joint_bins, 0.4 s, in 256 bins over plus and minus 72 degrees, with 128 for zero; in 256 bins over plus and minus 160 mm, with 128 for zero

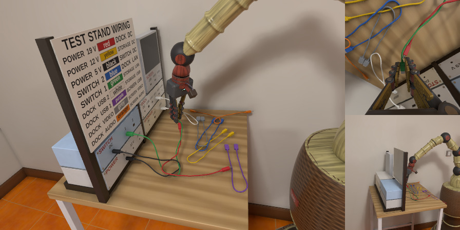R joints 17 13 26 92 -13 37 42, 623 -217 105, 18 -19 -96, 76 65 1, 13. Torso joints 115. Base. Camera 515 573 549, 14 -87 -48, -99 -10 -10

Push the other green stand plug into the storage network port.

140 138 125 120 153 125 53 0 128 128 128 128
